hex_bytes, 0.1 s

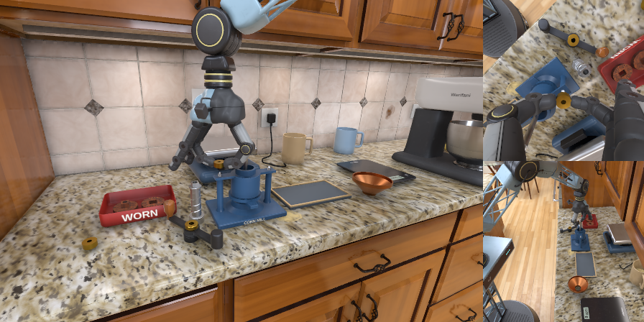R -49 188 526, 0 100 0, -95 0 31, 21, tips 0 -23 158, 30 105 172, 0 21 160, -30 99 175. Camera 1234, 0 31 95, 100 -2 0

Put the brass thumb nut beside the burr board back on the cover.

800800800800800800F51800800800800800800800800800800800800
